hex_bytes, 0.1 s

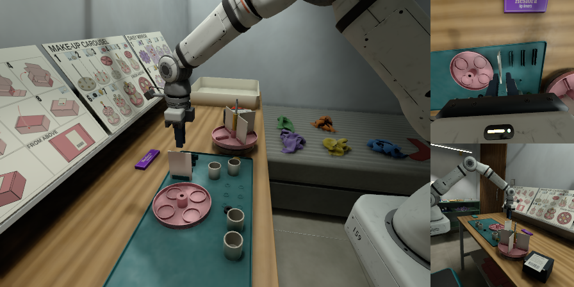R -101 334 592, 0 100 0, 16 -1 99, 16. Camera 483, 1 50 87, 100 -2 0

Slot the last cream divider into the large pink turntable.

8137EA81F800800800DB3
